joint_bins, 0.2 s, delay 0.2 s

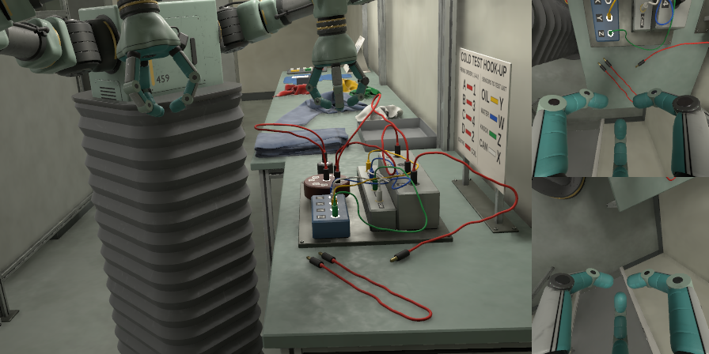R joints 106 56 -84 116 134 -122 111, 475 -292 413, 25 -4 -97, 95 -17 26, 22, tips 0 -19 133, 16 10 133, -16 10 132. L joints 107 34 -99 111 132 -104 -2, 466 139 345, 7 2 -100, 34 94 4, 38, tips 0 27 133, 24 -13 133, -23 -13 133. Torso joints 499. Base. Camera 1193 -758 561, -70 65 -29, 70 71 -8

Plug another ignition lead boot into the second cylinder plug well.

128 128 128 128 128 128 128 40 128 128 128 128 128 128 128 128 128 106 121 123 120 105 139 134 69 128 128 128 128 128 128 128 128 128 128 128 128 128
